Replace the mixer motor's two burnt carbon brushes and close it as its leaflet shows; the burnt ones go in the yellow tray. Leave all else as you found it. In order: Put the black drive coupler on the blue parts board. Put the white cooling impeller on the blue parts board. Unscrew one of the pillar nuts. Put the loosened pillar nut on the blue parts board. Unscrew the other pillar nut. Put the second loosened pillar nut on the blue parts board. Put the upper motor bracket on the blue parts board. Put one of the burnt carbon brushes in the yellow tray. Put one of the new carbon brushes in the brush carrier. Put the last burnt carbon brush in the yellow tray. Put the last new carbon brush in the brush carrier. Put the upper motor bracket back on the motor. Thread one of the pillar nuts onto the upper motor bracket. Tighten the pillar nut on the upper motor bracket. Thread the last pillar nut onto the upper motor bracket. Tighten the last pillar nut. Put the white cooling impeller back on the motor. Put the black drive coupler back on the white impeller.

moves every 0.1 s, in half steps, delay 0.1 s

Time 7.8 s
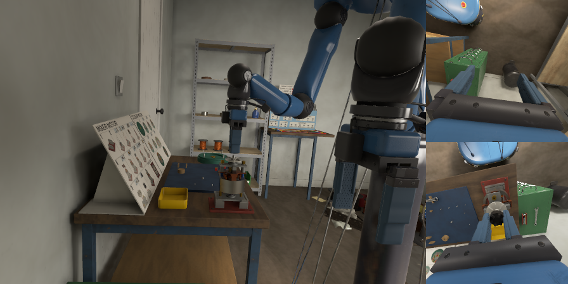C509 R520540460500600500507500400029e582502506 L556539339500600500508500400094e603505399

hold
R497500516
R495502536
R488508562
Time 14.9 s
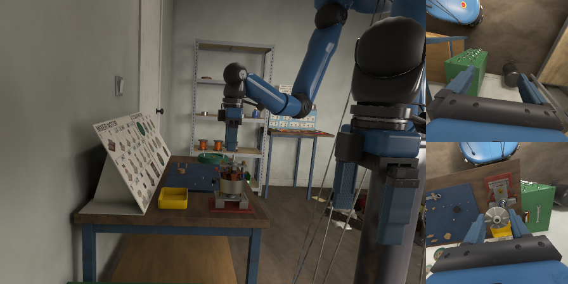C509 R516539466500600500506500400051e581502507 L556539339500600500508500400094e603505399

R437556588
R437574588
R439588580
R452598564
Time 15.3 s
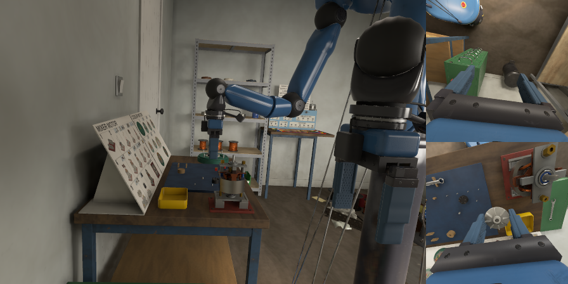C509 R502553484501600499506499400051e577501512 L556539339500600500508500400094e603505399

R468600545
R483594525
R494584510
R498566502
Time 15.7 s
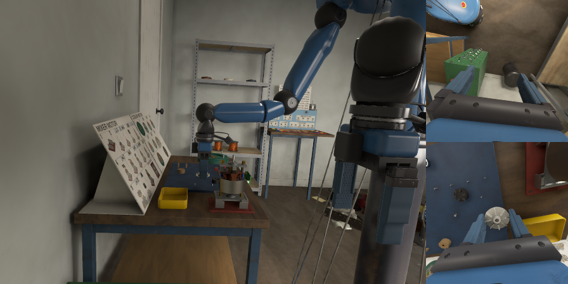C509 R496574493501600500506500400051e571499515 L556539339500600500508500400094e603505399

R500546500
R500526498
R502512498
R502502500500500500514
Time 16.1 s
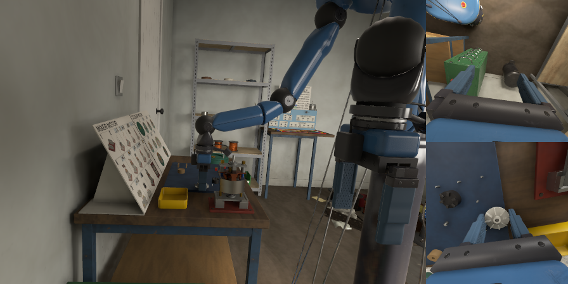C509 R495583493500600500506500400051e568498514 L556539339500600500508500400094e603505399

R502500500
hold
hold
hold
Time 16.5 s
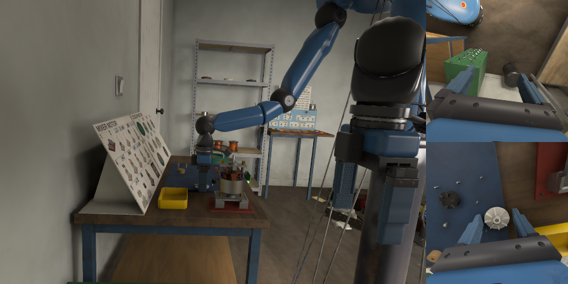C509 R496583493500600500506500400065e568498514 L556539339500600500508500400094e603505399

hold
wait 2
R500488500
R500476500
R500466500
